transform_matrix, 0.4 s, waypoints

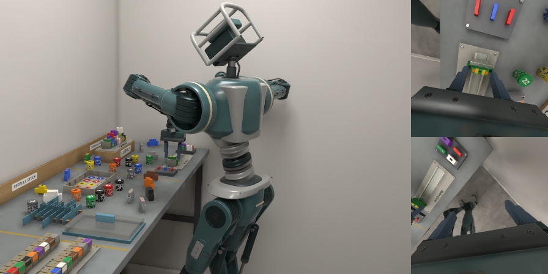R 329 -368 1081, 0 1 -100, -14 -99 -1, 110. L 384 -82 932, 0 2 -100, 90 43 1, 50. Base. Camera -830 1313 1457, 58 -78 -23, -80 -60 4
right matrix: 0.990 -0.141 -0.003 0.329 -0.141 -0.990 0.013 -0.368 -0.005 -0.012 -1.000 1.081; gripper: 0.110
left matrix: -0.433 0.902 -0.002 0.384 0.901 0.433 0.016 -0.082 0.015 0.005 -1.000 0.932; gripper: 0.050
base: 0.000 0.000 0.000

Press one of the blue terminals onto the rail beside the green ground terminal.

left matrix: -0.372 0.928 -0.002 0.393 0.928 0.372 0.008 -0.060 0.008 0.001 -1.000 0.956
